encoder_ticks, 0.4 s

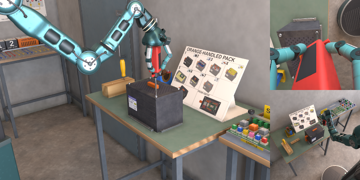R joints 30 38 99 -14 -98 -163, 506 -279 295, 2 0 -100, -59 81 -1, 42, tips 0 -26 151, 25 15 151, -27 16 151. Torso joints 822. Base. Camera -454 -916 630, 74 58 -35, 60 -80 -7
2394,2476,3174,1886,935,190,42,0,-26,151,25,15,151,-27,16,151,822,0,0,2048

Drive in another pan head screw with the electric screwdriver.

2399,2479,3188,1907,919,163,27,0,2,137,-11,-6,126,11,-6,127,822,0,0,2048
